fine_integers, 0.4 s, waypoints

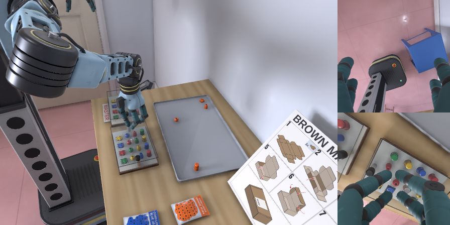R 268 -324 97, 0 0 -100, 36 -93 0, 4, tips 19 -10 131, 19 10 131, -19 12 131, -19 -10 131. L 276 478 247, 0 0 -100, 92 -38 0, 112, tips 19 66 131, 19 -66 131, -19 -66 131, -19 66 131. Base. Camera 99 -921 660, 34 68 -65, 90 -45 1
26750,-32417,9679,30859,5798,1,373,1857,-1007,13121,1857,986,13142,-1857,1237,13077,-1857,-987,13132,27628,47820,24682,-26065,-17470,-8,11170,1855,6611,13104,1857,-6605,13106,-1857,-6606,13105,-1857,6614,13101,0,0,0

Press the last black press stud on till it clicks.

27551,-27256,8352,30890,5794,65,15,1857,-359,13121,1857,386,13143,-1857,519,13097,-1857,-387,13132,27645,47817,24672,-26065,-17471,-3,11170,1855,6610,13104,1857,-6605,13106,-1857,-6606,13105,-1857,6614,13101,-20,-15,1
